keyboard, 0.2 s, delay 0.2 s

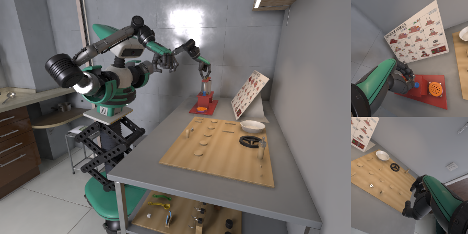R -43 119 857, 5 100 -2, 95 -6 -30, 17, tips 17 24 106, 17 70 108, 6 43 74, -10 40 66, -21 39 59. L 190 201 1315, 0 100 -1, -97 0 -25, 7, tips 16 -37 124, 24 -59 125, 6 -59 125, -11 -43 56, -22 -41 51. Base. Camera 447, 0 35 94, 100 0 0

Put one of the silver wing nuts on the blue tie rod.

L> d3 f3 w11 q1 x7 thumb 0 -1 0
